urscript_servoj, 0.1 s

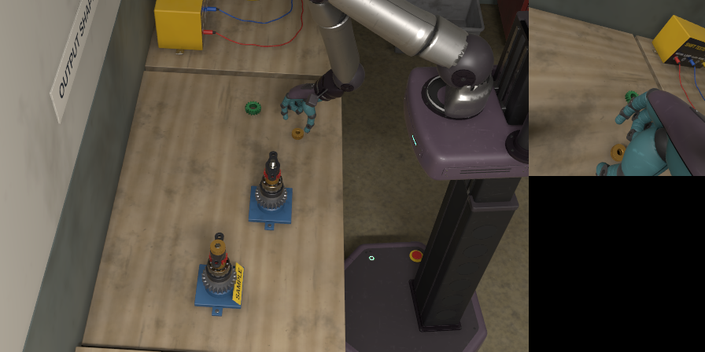R joints 16 64 -19 128 -12 -48 38, 373 -194 128, 8 12 -99, 72 -69 -2, 37, tips 15 11 124, 15 82 126, 7 43 74, -10 40 66, -21 39 59. Torso joints 914. Base. Camera 576 1091 1536, -6 -62 -78, -100 7 2
servoj([0.2866, 1.1157, -0.3240, 2.2306, -0.2110, -0.8339, 0.6684])
rq_move(157)
set_thumb([0.015, 0.011, 0.124])
set_index([0.015, 0.082, 0.126])
set_middle([0.007, 0.043, 0.074])
set_ring([-0.010, 0.040, 0.066])
set_little([-0.021, 0.039, 0.059])
set_torso([0.914])
set_base([0.000, 0.000, 0.0000])

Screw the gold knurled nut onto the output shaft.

servoj([0.2699, 1.2560, -0.3655, 2.1214, -0.0371, -0.7840, 0.6443])
rq_move(158)
set_index([0.015, 0.083, 0.125])
set_middle([0.007, 0.044, 0.073])
